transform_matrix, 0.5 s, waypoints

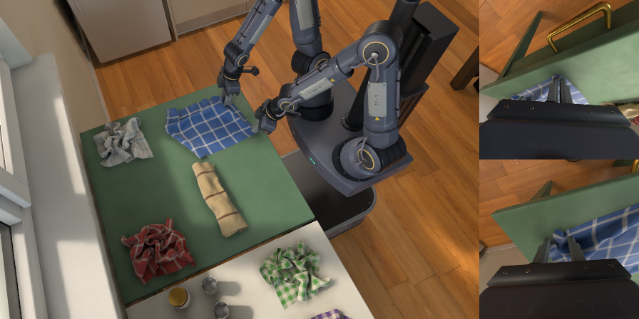R 360 -304 816, 23 -4 -97, 18 98 0, 36. L 323 -123 821, 39 -27 -88, 57 82 0, 3. Base. Camera 651 490 1867, -19 -44 -88, -90 44 -3
right matrix: -0.956 0.175 0.233 0.360 0.170 0.985 -0.041 -0.304 -0.237 0.001 -0.972 0.816; gripper: 0.036
left matrix: -0.725 0.569 0.388 0.323 0.501 0.822 -0.270 -0.123 -0.473 -0.001 -0.881 0.821; gripper: 0.003
base: 0.000 0.000 0.000

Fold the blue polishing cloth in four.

right matrix: -0.955 0.176 0.239 0.359 0.170 0.984 -0.044 -0.312 -0.243 -0.002 -0.970 0.815; gripper: 0.049
left matrix: -0.725 0.570 0.388 0.324 0.501 0.822 -0.270 -0.123 -0.473 -0.001 -0.881 0.820; gripper: 0.005
